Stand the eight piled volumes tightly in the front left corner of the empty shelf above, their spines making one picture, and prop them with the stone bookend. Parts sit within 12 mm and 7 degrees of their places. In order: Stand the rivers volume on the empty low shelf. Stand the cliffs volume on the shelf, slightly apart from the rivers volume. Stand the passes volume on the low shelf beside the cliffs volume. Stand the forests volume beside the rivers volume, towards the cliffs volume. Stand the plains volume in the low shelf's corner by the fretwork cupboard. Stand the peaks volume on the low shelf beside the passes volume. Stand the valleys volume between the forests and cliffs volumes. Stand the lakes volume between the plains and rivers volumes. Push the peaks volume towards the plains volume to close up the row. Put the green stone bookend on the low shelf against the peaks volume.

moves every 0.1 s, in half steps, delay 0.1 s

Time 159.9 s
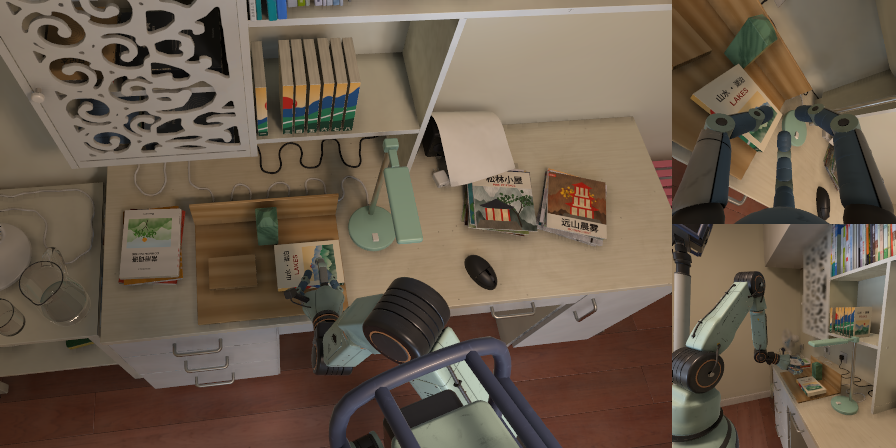C564 R515825375491545589587461529029t500477647i520511647m481511646e538715316

R491560490493494491500
R493540495496496494500
R497518497497498497500
hold
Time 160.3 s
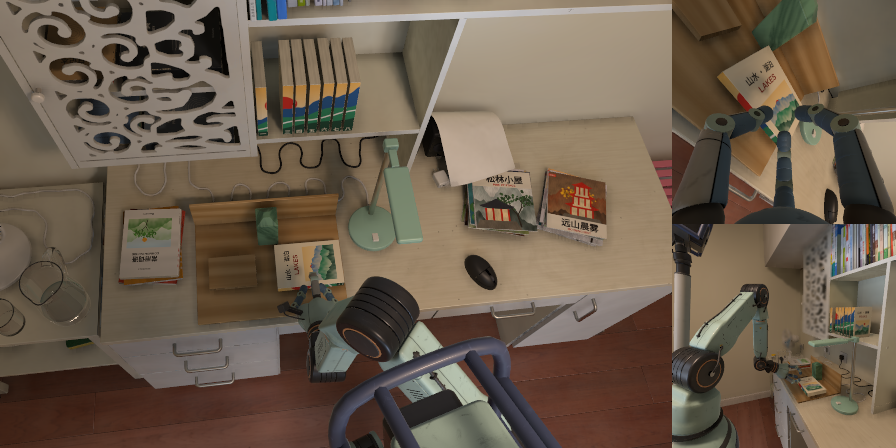C564 R513837373490550586584457534029t500477647i520511647m481511646e533721318

R500500500
hold
hold
hold
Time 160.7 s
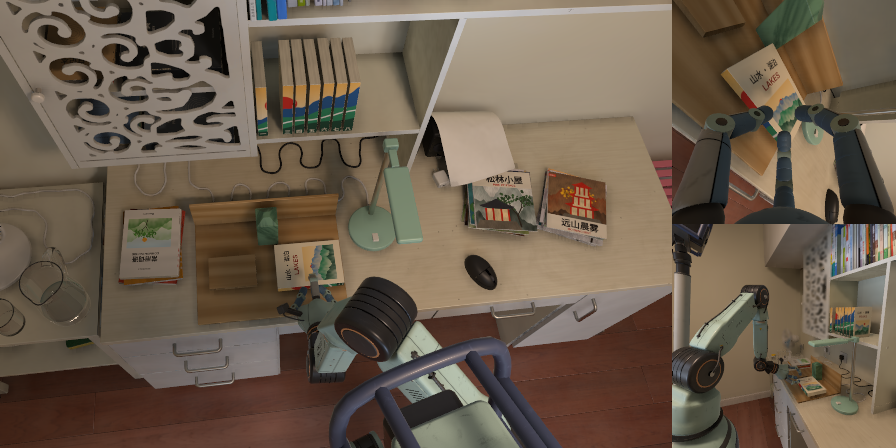C564 R513838373490550586583457534029t500477647i520511647m481511646e533721318

hold
R499500515496500500500
R496504533492498499500
R493508557485496499500
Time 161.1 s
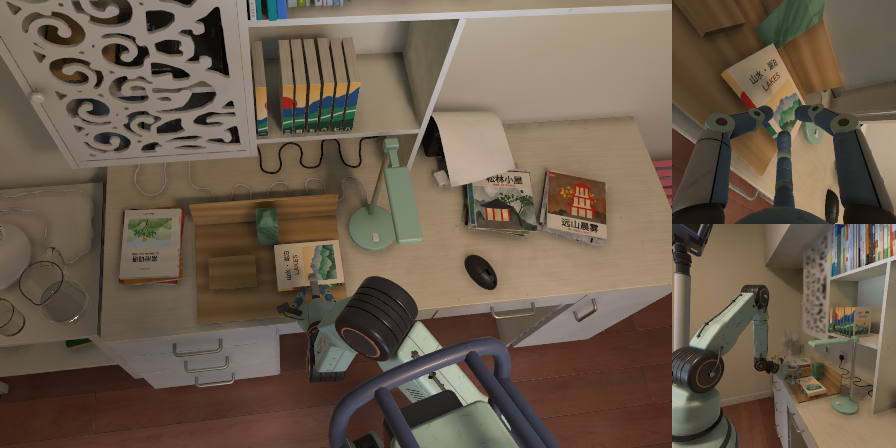C564 R513838375490552585583458536029t500477647i520511647m481511646e535720320

R494510577477496498500
R493512591474494496500
R490512599474494496500
R490514599474494496500
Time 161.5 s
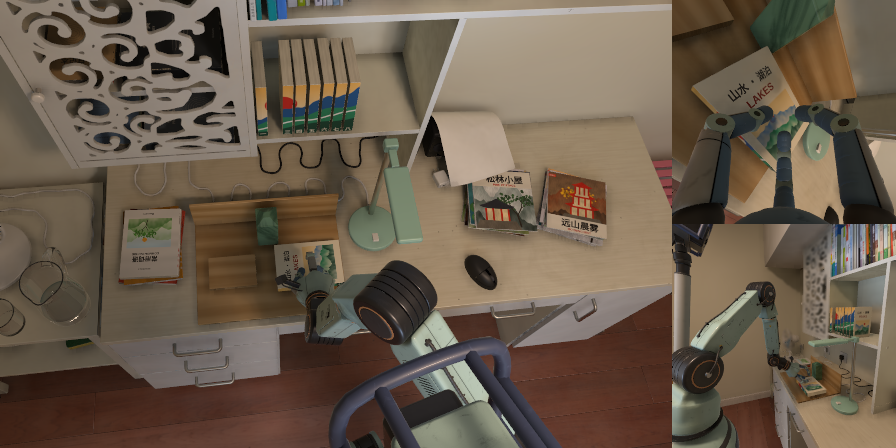C564 R511841392489565575581462545029t500477647i520511647m481511646e544720328

R490516593474494496500
R494518573481496499500
R494522549491498501500
R497526537496498499500
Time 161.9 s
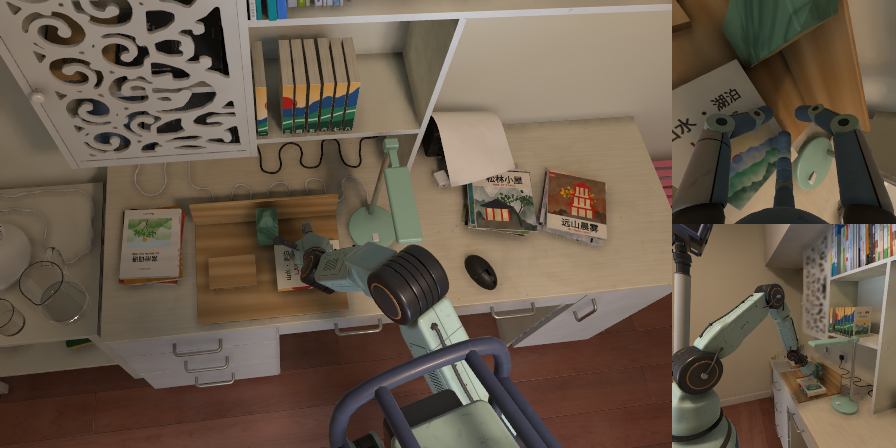C564 R509844410488576564579468553029t500477647i520512647m481511646e547725335

R495528530
R498526516
R501522498
R503514471m498499501
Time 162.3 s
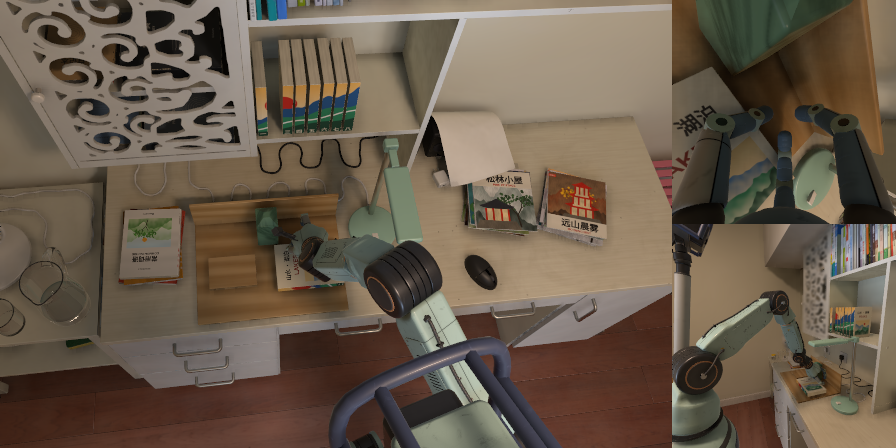C564 R509850415488577563578468554028t500478646i520512647m482513646e546730338

R507512449m497498501
R508510439t500496501m496497501
R507510436500500500500
R507510436t500495502m495496501
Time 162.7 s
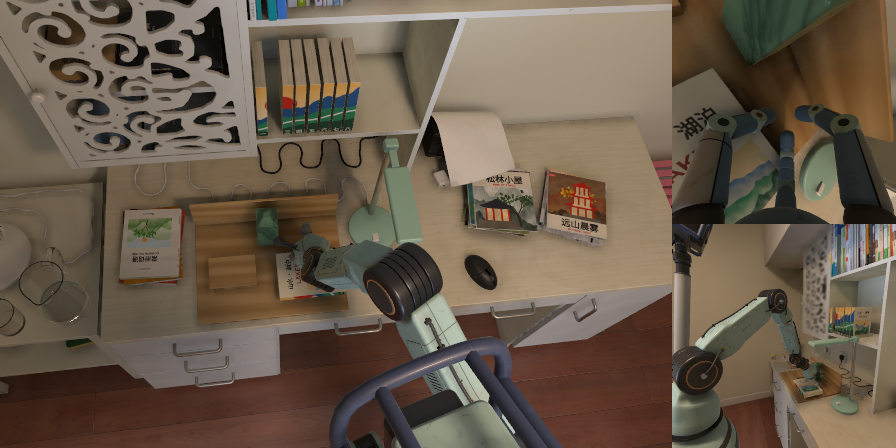C564 R510850406488577563578468554028t500480645i520512647m483515646e545726335

R507508436t500494502m495495501
R506510438m494495501
R507510443t500494502m493494501
R505512453t500494502
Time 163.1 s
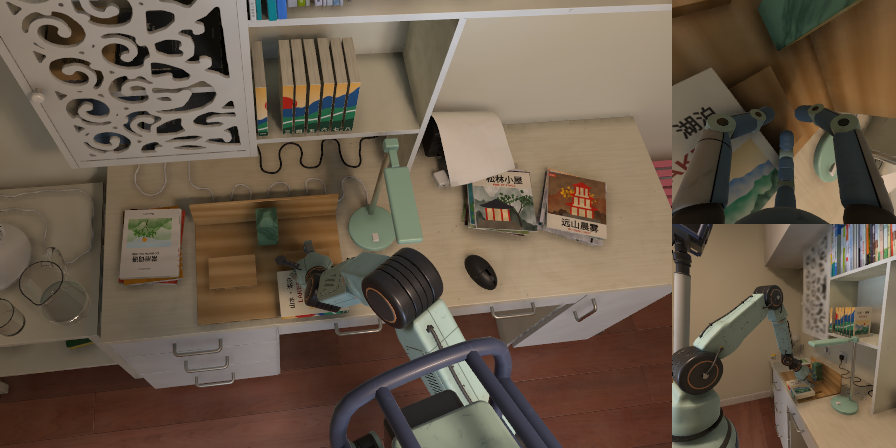C564 R511850394488576563578468553028t500479646i520512647m483514647e544722331

R503516463m492494500
R502514473t500496501
R502504477t500502500m501501500
R501490485t500502499m500501500
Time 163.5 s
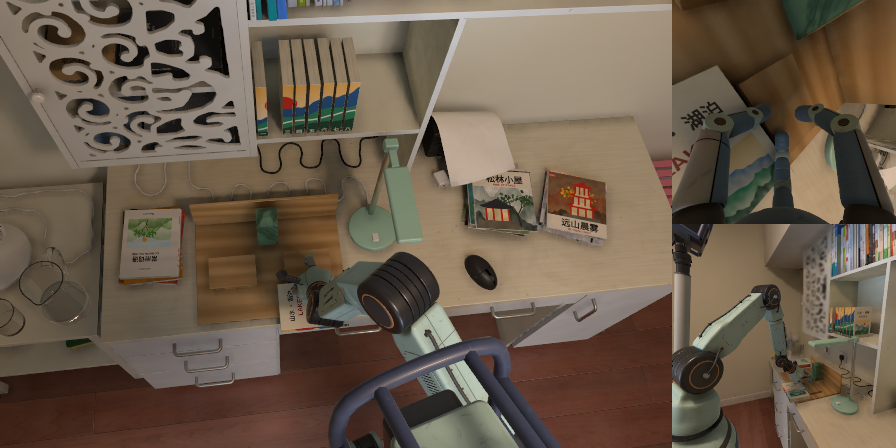C564 R512852387488577563578468554031t500475647i520512647m479510646e542722329

R501474492t500495499i506503500m494505500
R501464485508498497500t500493499i507504500m493505500
R505466470517498496500m495505500
R507478449526496493500
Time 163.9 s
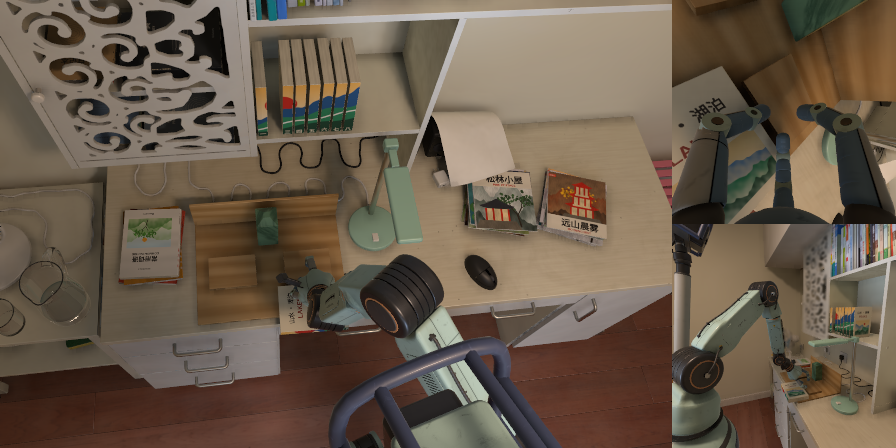C564 R512846384488574566577465553042t500471646i525514647m474514647e543718325

R508490435534496489500
R507496426537496488500
R507496426537496488500
R510498424537496488500
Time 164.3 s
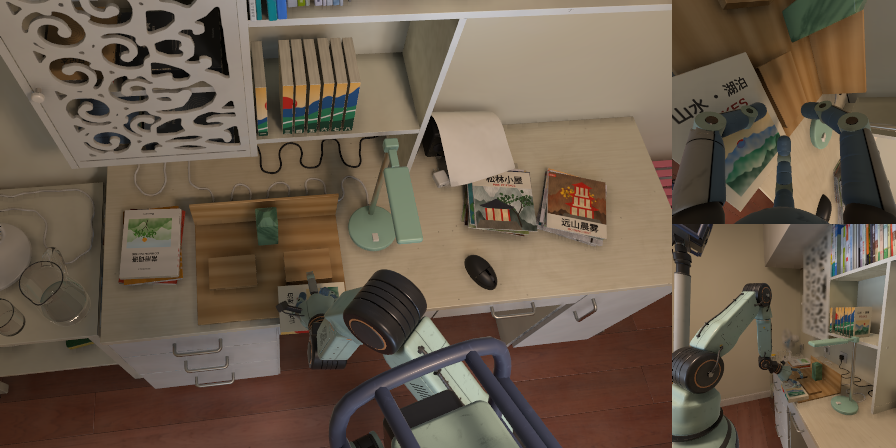C564 R514843370491557581573448545046t500469646i527515647m473516647e531723318

R509500426537496488500
R509504426538494489500
R507510430538494489500
R510514429537496488500
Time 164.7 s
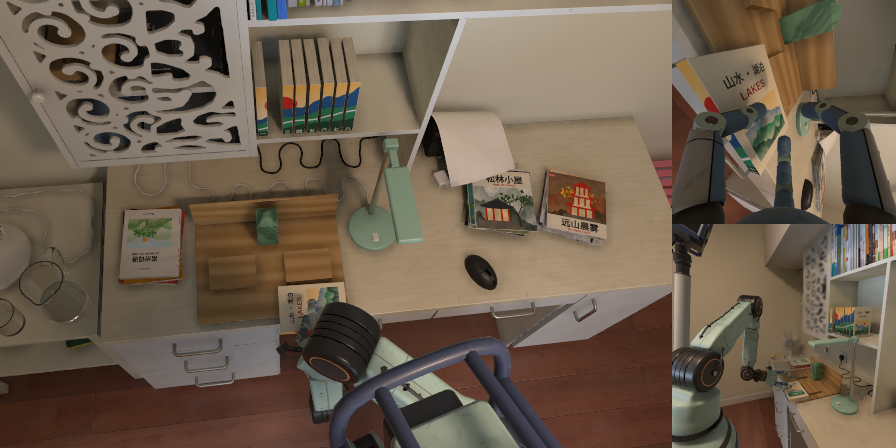C564 R516843355491534593567432532046t500469646i527515647m473516647e514739307

R509518431537496488500
R509522433537496488500
R508524441531496491500
R506520455524496492500
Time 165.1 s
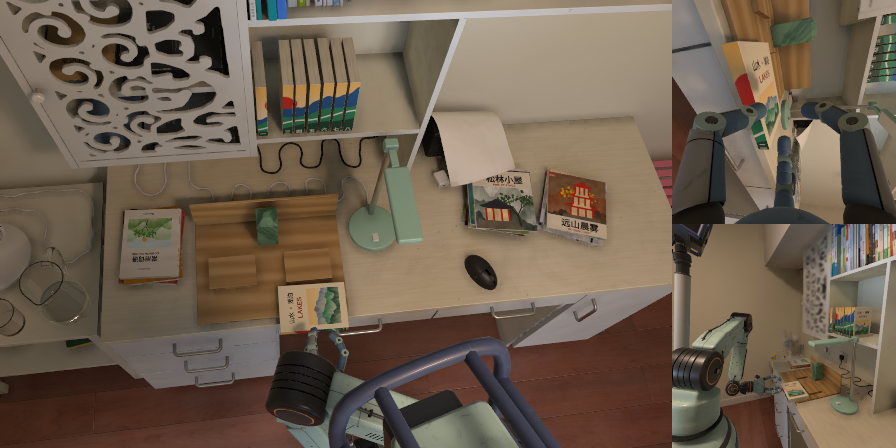C564 R518846340490510599560421514046t500469646i527515647m473516647e502760292

R504514474517498496500
R502506488
R501502496
hold
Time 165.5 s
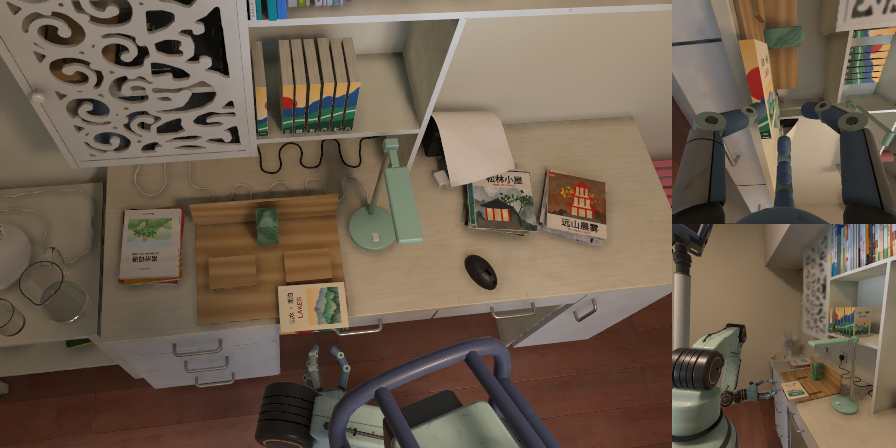C564 R518848335488500599557418507046t500469646i527515647m473516647e500767287

hold
hold
hold
hold
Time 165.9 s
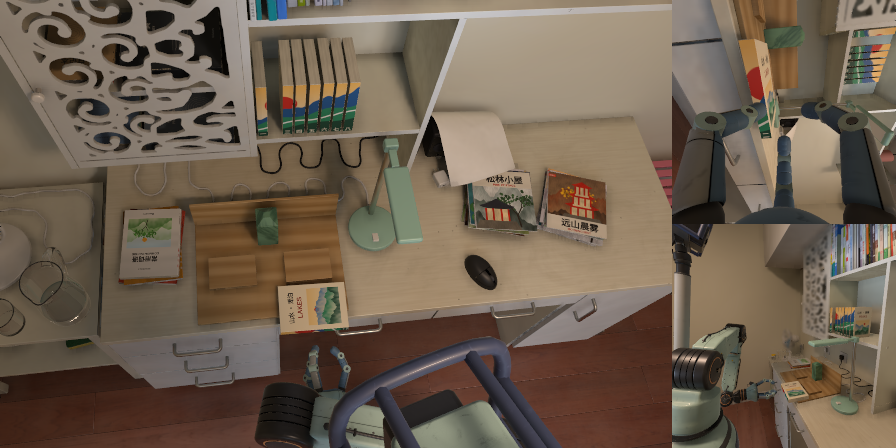C564 R518848335488500599557418507046t500469646i527515647m473516647e500767288

hold
hold
R499502504500500494500
R497506507502500488500
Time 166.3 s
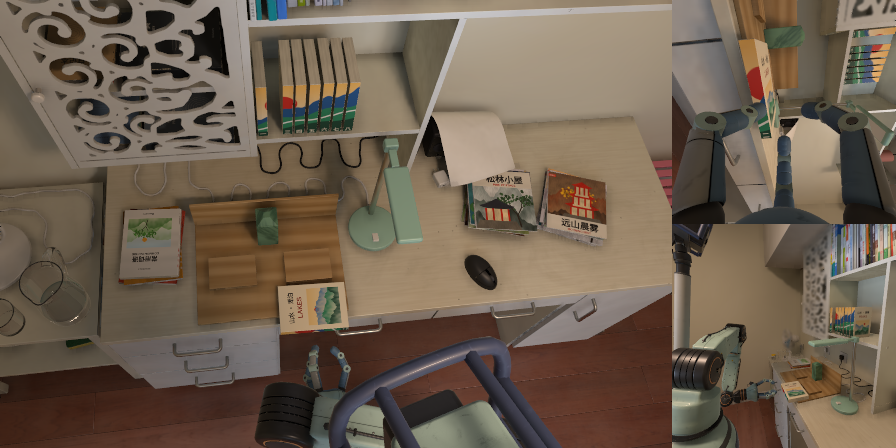C564 R518848335488500599557418507046t500469646i527515647m473516647e500767288

R496510511503500482500
R495514513501502475500
R496516516503502469500
R497516518504502467500
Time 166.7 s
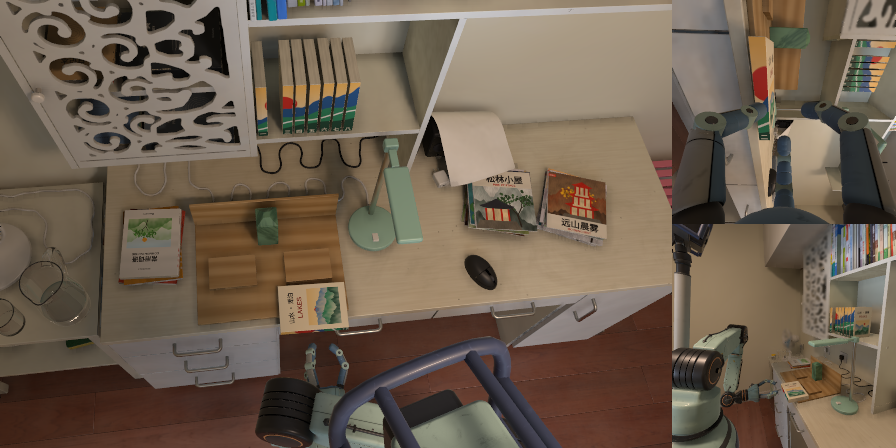C564 R517851337489500599543410505046t500469646i527515647m473516647e500770291

R495516519502502467500
R495518519502500467500
R495518518504500467500
R495514518503502469500
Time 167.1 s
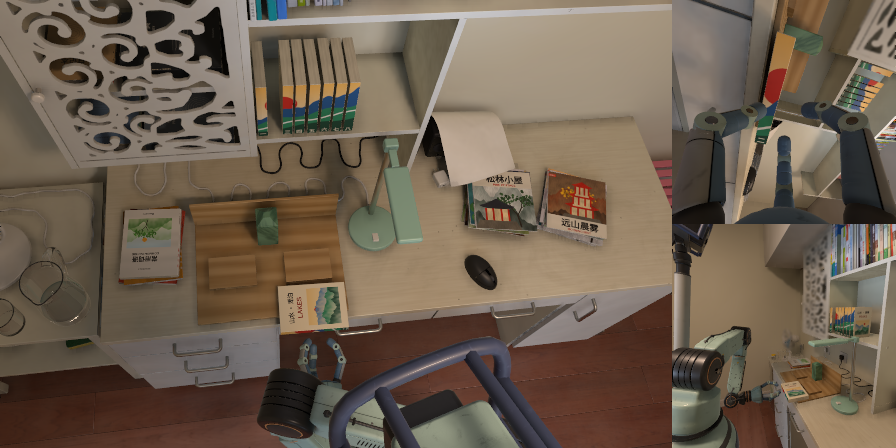C564 R517854341490500600522403502046t500469646i527515647m473516647e501772295

R497512520502502473500
R496512526500500477500
R497508537501500487500
R496504545
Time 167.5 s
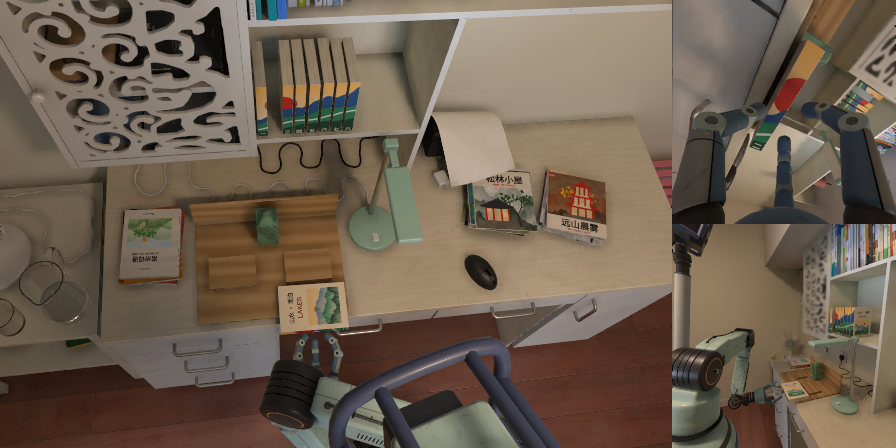C564 R516857346491500600502400500046t500469646i527515647m473516647e502774300

R497502542
R498500533
R499498519
hold
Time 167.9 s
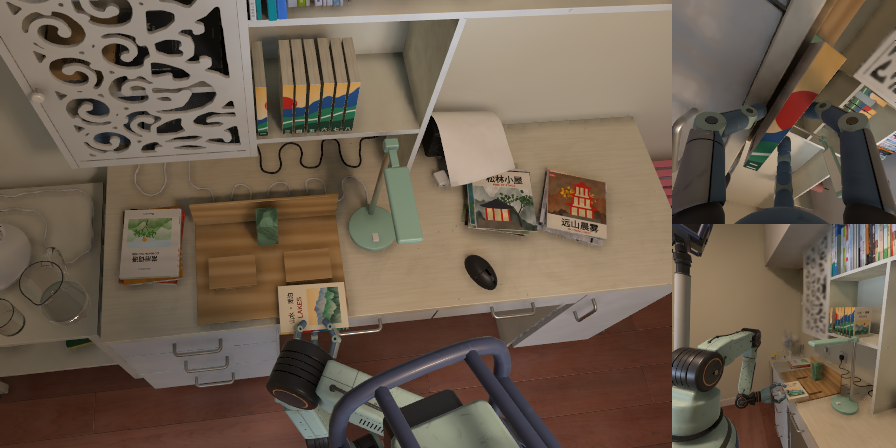C564 R515857355492500600500400500046t500469646i527515647m473516647e506774309

R500500500
Rt500505500i495497500m505497500
Rt500511500i489494500m510494500
Rt500511500m510494500
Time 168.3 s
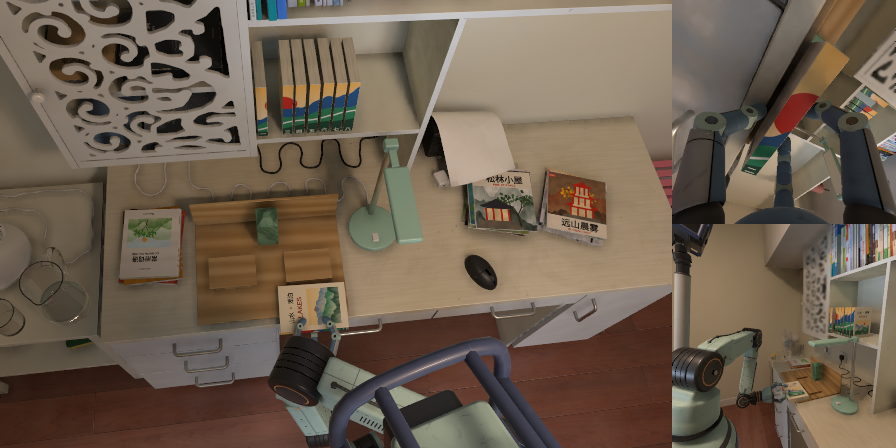C564 R515857355491500600500400500045t500470646i526515647m474515647e506774309

Rt500511500i489494500m511494500
Rt500504498i494496497m506496497
Rt500514492i482488488m517488488
Rt500524485i473481477m527482478
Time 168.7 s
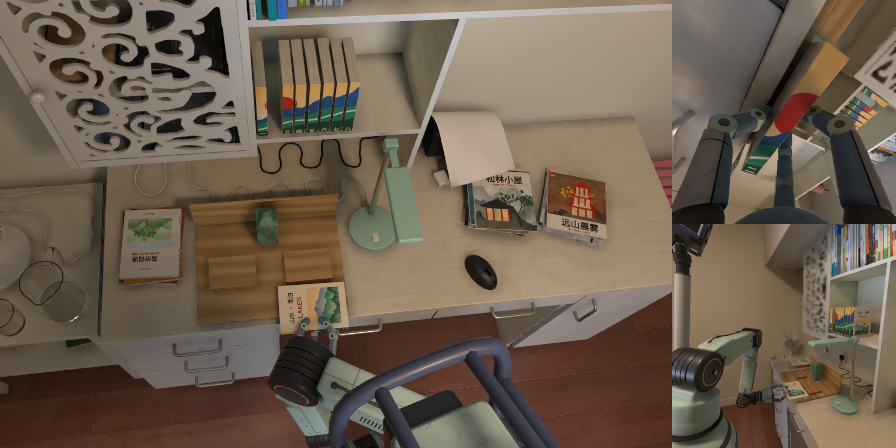C564 R515857355491500600500400500026t500477647i516512647m484511647e506774309

Rt500528484i474481478m526481479
Rt500530483i482481485m518482485
Ri486481488m513481488
Rt500528484i487480488
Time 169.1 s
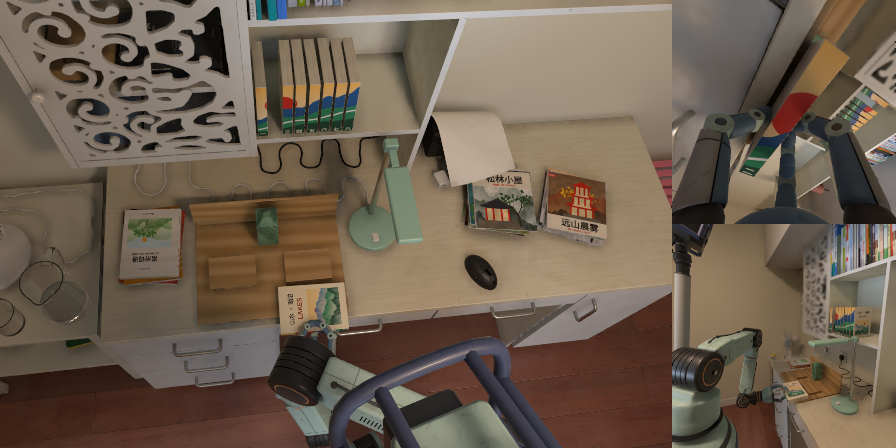C564 R515857355492500600500400500014t500478646i506510641m494510641e506774309

Rt500529484i488479487m512480487
hold
Rt500529483i489479487m511479487
hold
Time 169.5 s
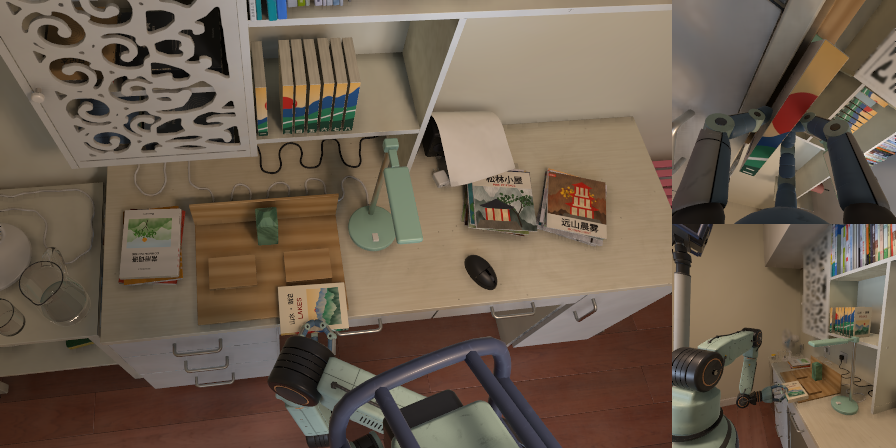C564 R515857355491500600500400500014t500478646i506509642m494509642e506774309

Ri490478488m510479488
hold
Rt500530483i492477489m509478489
hold
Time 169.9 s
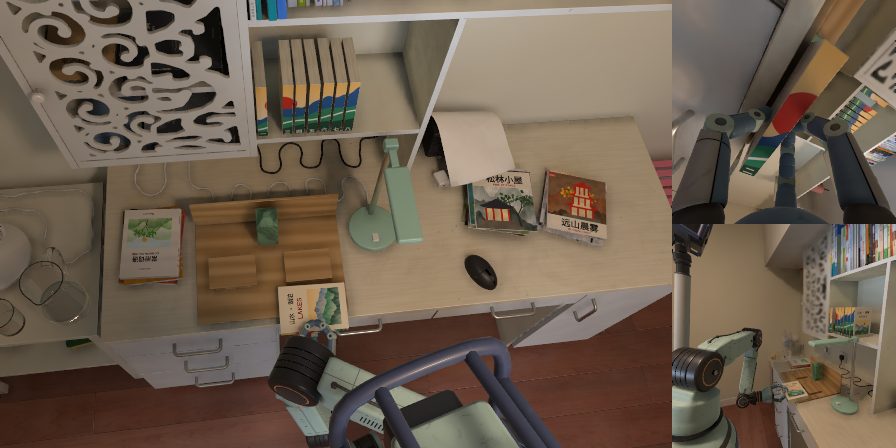C564 R515857355491500600500400500013t500477646i506509642m494509642e506774309

Rt500530482i493477489m507478489
R500494500
R499480497i494476490m506477490
R498458499
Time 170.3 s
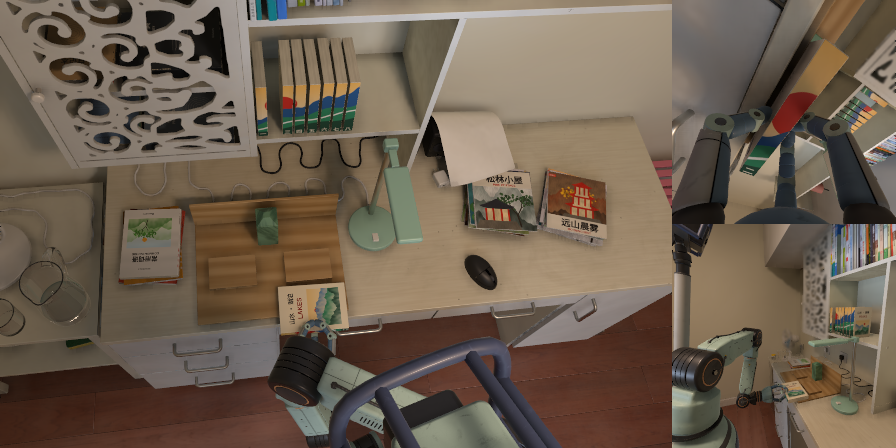C564 R515856355492500600500400500013t500476646i506508642m494508642e506772309

R497434501501500503500t500532481i496477490m504478490
R494422510499500513500
R489418524499500525500
R485418535498500533500
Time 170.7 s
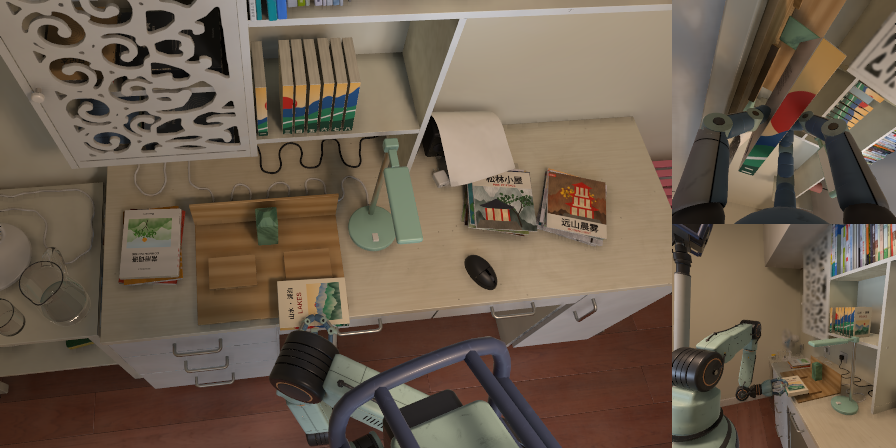C564 R514842357491501600507400502013t500475646i506507643m493507642e509755309

R482420540497500537500m503479491
R482420542498500538500
R482420542498500538500t500534480i497478490
R484418543498500538500
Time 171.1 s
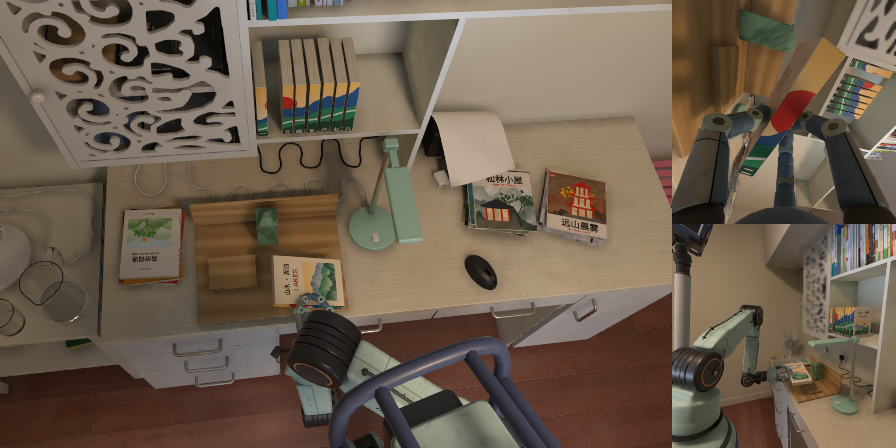C564 R511827364491501600530405504013t500475646i506507643m493507642e516741312

R484420543498498538500
R482420542497498537500
R482422542497500537500
R484420543498500538500
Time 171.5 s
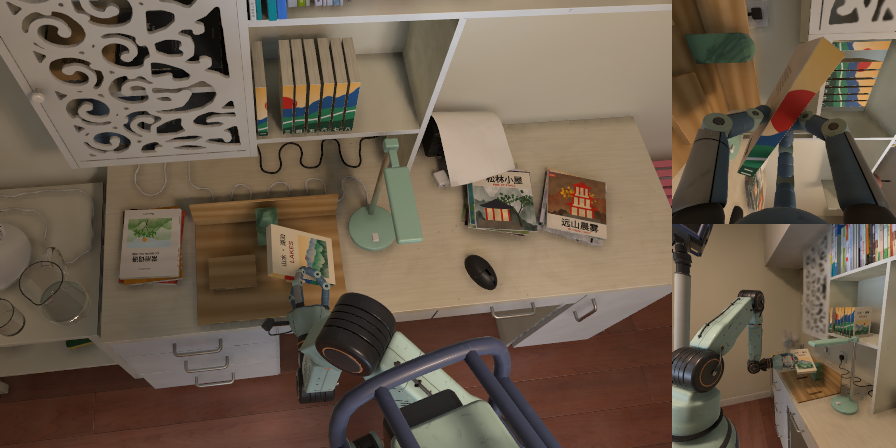C564 R506808375490502599558419508013t500475646i506507643m493507642e530720313

R484420543498498538500
R482420542497498537500
R482422540497500537500
R483424539497500537500
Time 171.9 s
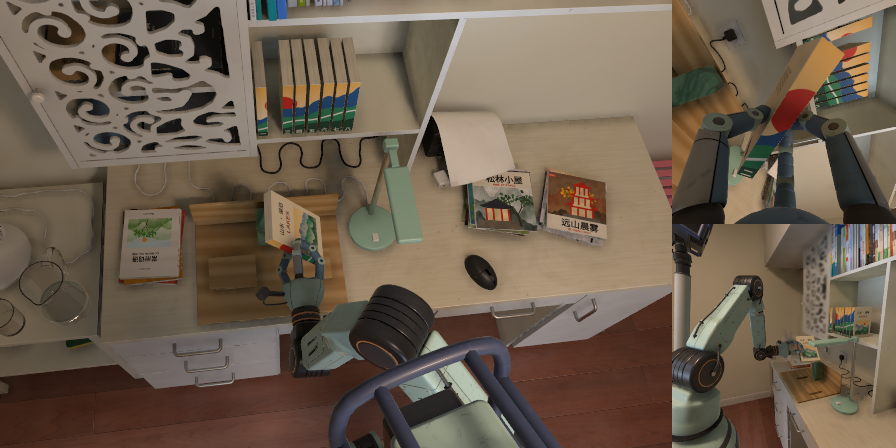C564 R503791384489502599579439510013t500475646i507507643m493507642e542708311

R486428537498500538500
R486432536498500538500t500534479i497478491m503479492
R487436534497498537500
R488434532497498537500
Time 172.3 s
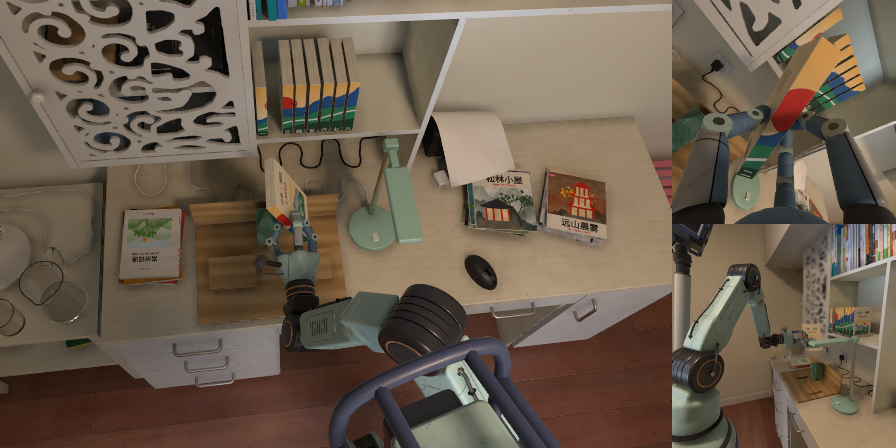C564 R500775392489502599592464511013t500475646i507507643m493507642e550702308

R489432534498500533500
R488426536499500532500
R487420540498498527500
R492428533500498523500
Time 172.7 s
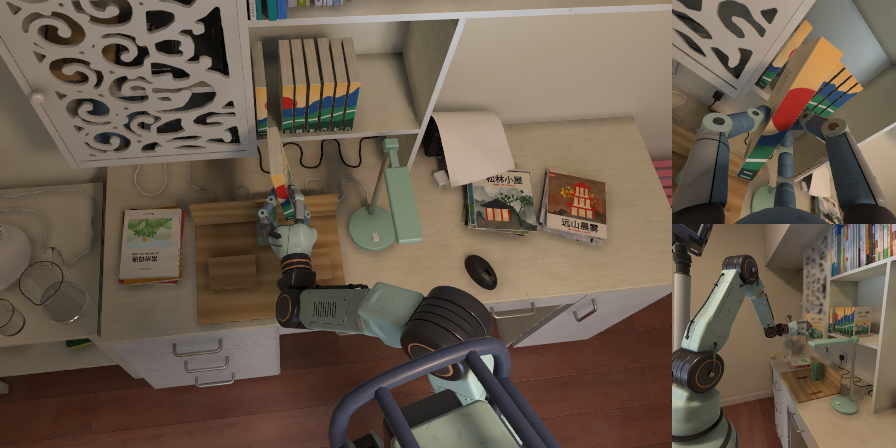C564 R497760400488501599598488512013t500476646i507507643m493507642e557697306

R496448522500500517500
R498470512500500511500
hold
hold
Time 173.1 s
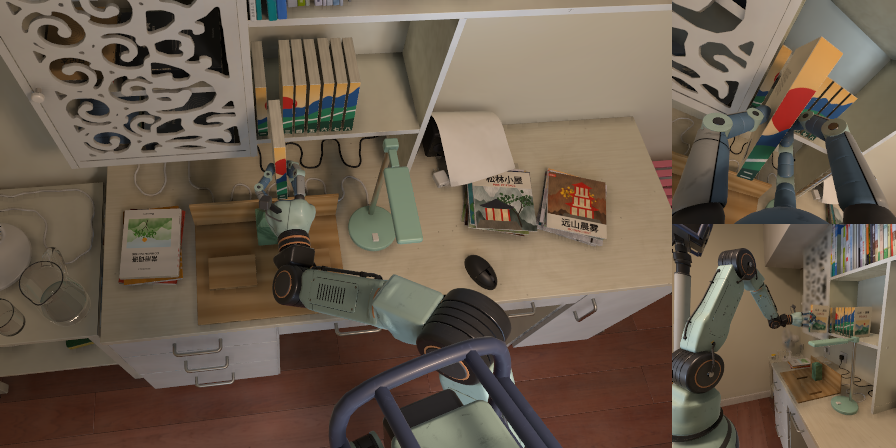C564 R496751404487501599599498513013t500476646i507507643m493507642e560696305

hold
hold
R500498500
R500498500502500501500
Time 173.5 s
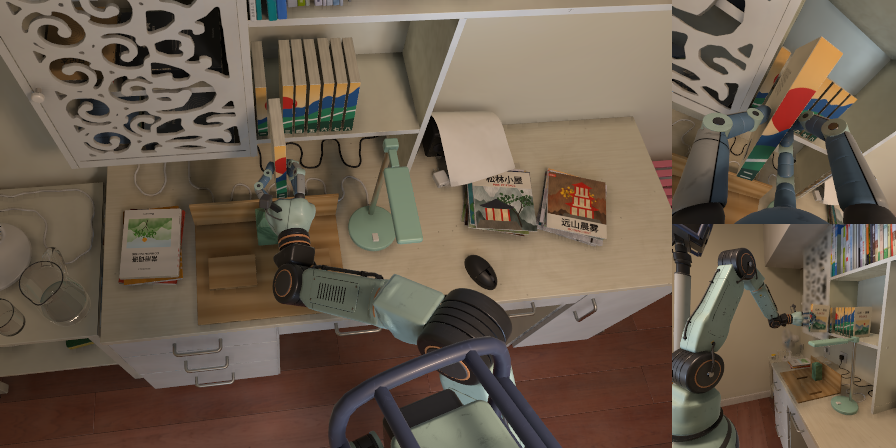C564 R496751404487501599599499513013t500476646i507507643m493507642e560696305

hold
hold
hold
hold
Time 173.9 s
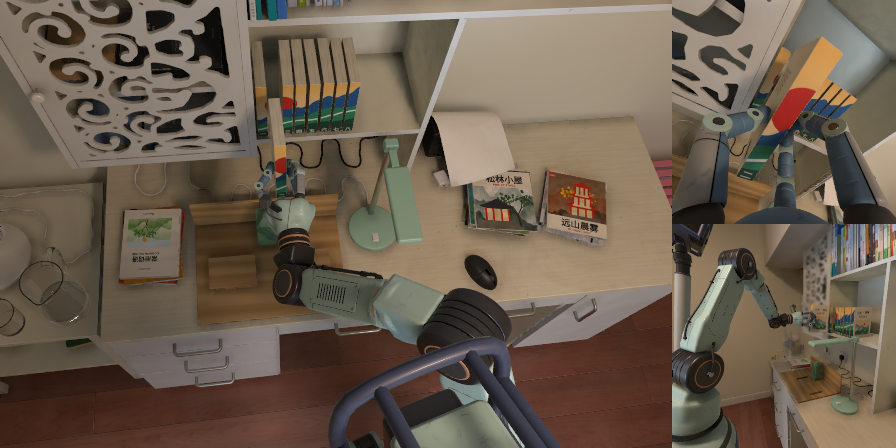C564 R496751404487501599599499513013t500476646i507507643m493507642e560696305

hold
hold
hold
hold
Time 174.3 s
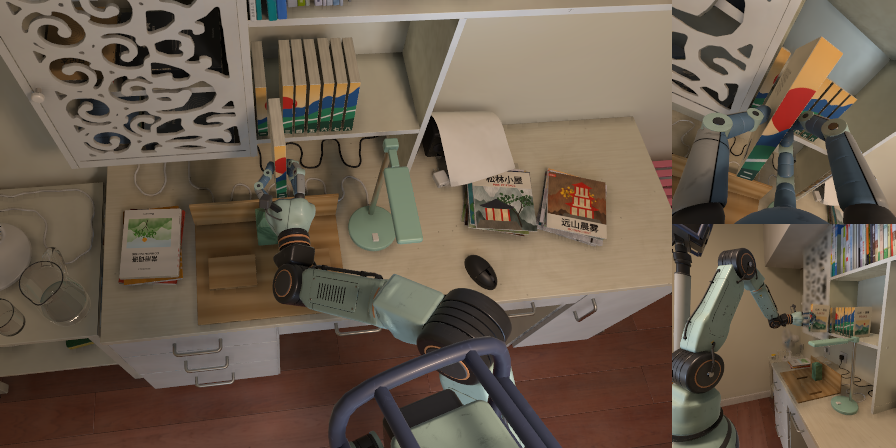C564 R496751404487501599599499513013t500476646i507507643m493507642e560696305

hold
hold
hold
hold
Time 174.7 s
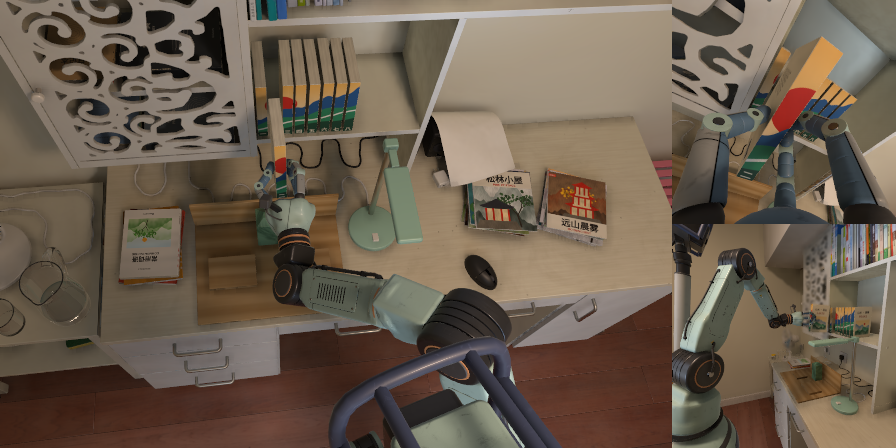C564 R496751404487501599599499513013t500476646i507507643m493507642e560696305

R500500511
R500502522502502501500
R501504532
R498502538
